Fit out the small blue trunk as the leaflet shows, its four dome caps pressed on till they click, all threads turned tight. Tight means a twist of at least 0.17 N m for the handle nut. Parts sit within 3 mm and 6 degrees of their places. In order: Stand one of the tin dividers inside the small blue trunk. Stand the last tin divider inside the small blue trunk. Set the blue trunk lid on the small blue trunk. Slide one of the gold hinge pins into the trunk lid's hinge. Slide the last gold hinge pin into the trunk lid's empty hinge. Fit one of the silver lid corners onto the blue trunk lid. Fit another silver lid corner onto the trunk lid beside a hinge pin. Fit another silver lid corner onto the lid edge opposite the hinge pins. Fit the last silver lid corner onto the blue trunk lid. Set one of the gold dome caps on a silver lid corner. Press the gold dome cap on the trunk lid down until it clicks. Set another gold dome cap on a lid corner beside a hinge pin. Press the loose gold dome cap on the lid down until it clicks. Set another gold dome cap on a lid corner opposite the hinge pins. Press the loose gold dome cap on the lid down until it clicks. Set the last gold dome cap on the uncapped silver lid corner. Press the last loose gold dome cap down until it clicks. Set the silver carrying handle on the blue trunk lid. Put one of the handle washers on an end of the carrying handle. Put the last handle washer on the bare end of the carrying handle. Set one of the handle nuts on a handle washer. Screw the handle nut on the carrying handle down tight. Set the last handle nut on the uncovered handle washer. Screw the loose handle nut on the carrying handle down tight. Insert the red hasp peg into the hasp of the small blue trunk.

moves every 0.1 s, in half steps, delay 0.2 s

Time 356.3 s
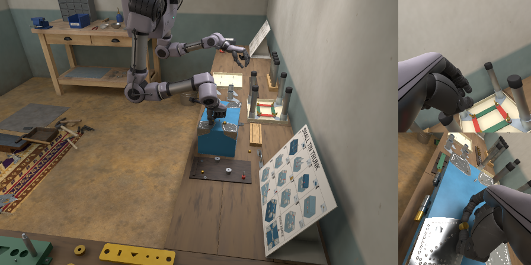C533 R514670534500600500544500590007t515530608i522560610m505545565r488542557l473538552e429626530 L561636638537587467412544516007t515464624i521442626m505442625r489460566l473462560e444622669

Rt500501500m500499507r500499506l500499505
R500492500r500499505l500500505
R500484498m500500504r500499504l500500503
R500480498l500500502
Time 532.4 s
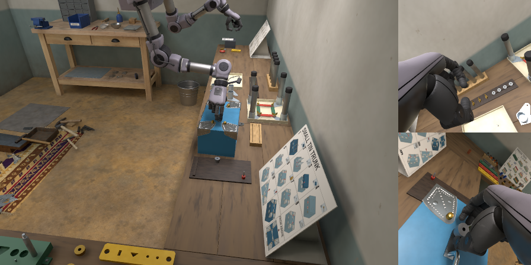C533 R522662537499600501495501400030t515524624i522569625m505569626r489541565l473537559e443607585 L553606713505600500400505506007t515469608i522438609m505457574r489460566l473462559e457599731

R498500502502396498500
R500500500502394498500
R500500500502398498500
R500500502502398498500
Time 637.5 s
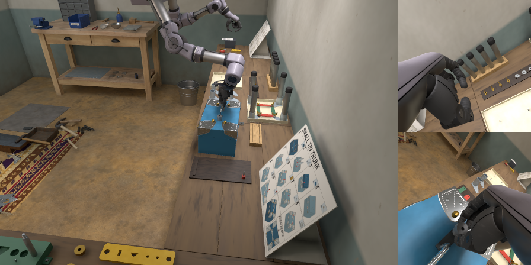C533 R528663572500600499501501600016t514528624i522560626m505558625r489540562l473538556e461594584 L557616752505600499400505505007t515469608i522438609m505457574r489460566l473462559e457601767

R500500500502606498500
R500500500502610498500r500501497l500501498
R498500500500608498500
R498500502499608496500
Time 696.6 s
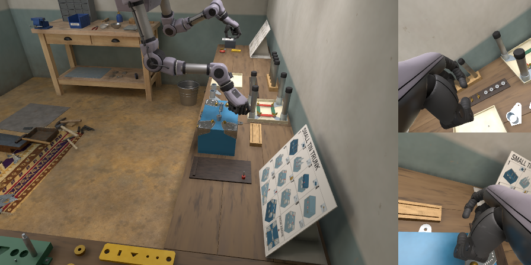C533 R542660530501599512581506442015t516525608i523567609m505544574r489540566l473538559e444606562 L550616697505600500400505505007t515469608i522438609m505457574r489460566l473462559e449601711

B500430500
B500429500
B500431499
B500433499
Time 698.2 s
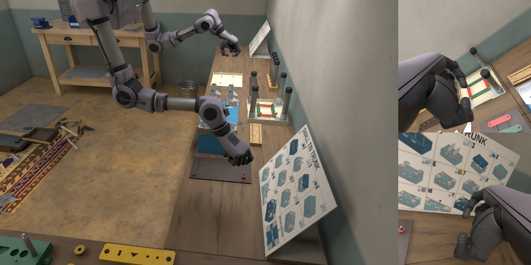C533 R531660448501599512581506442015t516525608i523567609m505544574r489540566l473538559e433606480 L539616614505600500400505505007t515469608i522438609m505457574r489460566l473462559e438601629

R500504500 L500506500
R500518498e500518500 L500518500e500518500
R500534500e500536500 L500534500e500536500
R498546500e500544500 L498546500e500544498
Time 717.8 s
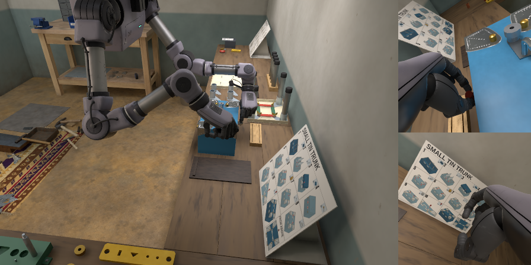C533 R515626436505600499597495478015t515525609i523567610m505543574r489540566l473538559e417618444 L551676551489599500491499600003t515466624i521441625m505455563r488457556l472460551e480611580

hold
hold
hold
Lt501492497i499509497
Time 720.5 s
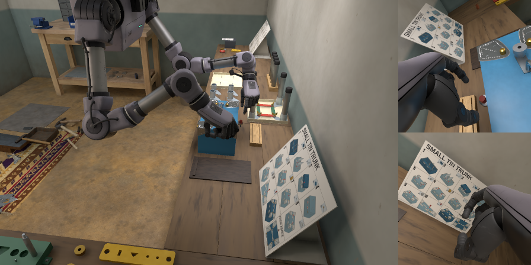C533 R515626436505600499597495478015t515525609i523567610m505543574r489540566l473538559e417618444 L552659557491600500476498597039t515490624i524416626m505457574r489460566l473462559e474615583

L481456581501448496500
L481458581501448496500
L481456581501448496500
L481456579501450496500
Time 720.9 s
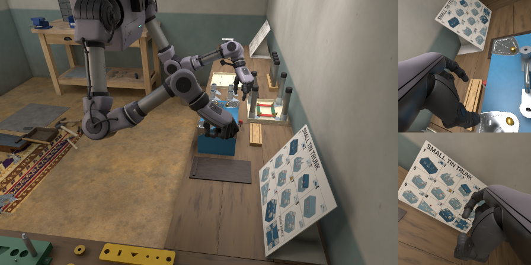C533 R515626436505600499597495478015t515525609i523567610m505543574r489540566l473538559e417618444 L548649574495600498442499581040t515491624i524415625m505457574r489460566l473462559e462622596

L481456579501450496500
L481456579501448496500
L483456579501448496500
L481456579501450496500
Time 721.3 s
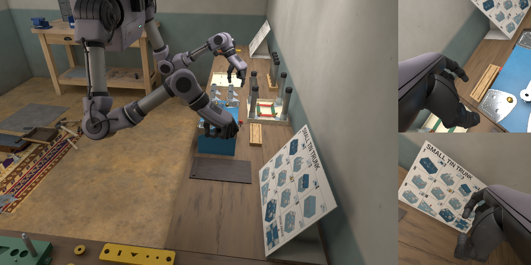C533 R515626436505600499597495478015t515525609i523567610m505543574r489540566l473538559e417618444 L544639591500600497416501554040t515491624i524415625m505457574r489460566l473462559e452624610

L483456577501452496500
L482458573501452496500
L486466560501460496500
L490476542502472498500
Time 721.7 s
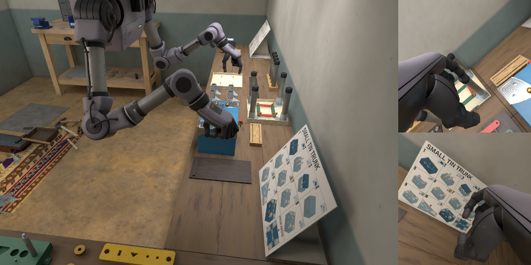C533 R515626436505600499597495478015t515525609i523567610m505543574r489540566l473538559e417618444 L540629608504600499402504518040t515491624i524415625m505457574r489460566l473462559e445621626

L495488523500484500500
hold
hold
hold
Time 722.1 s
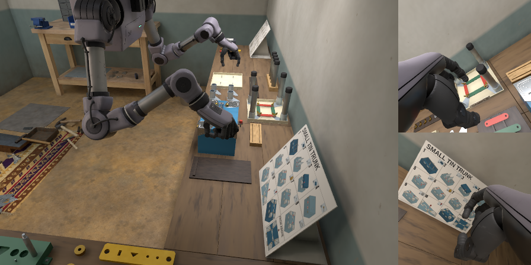C533 R515626436505600499597495478015t515525609i523567610m505543574r489540566l473538559e417618444 L539626614505600500400505505040t515491624i524415625m505457574r489460566l473462559e443619632

hold
hold
hold
hold
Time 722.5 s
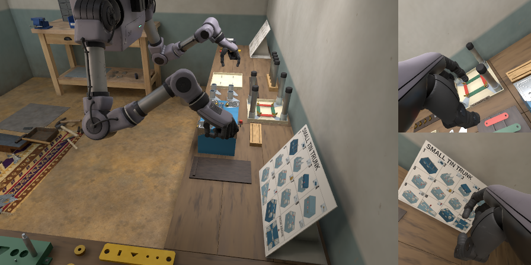C533 R515626436505600499597495478015t515525609i523567610m505543574r489540566l473538559e417618444 L539626614505600500400505505040t515491624i524415625m505457574r489460566l473462559e443619632

hold
hold
hold
hold
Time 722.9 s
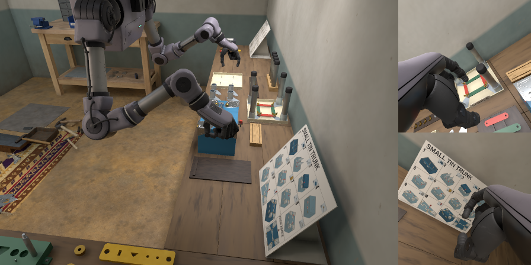C533 R515626436505600499597495478015t515525609i523567610m505543574r489540566l473538559e417618444 L539626614505600500400505505040t515491624i524415625m505457574r489460566l473462559e443619632

done
